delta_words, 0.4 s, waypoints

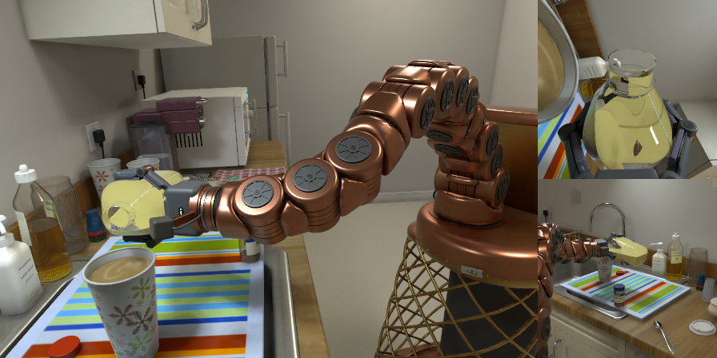R -231 201 500, -97 3 25, 0 -99 10, 84. Camera 411, -2 32 95, 100 5 0

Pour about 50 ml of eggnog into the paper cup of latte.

R right 1 up 2 near 2 tipaway 8 close 2
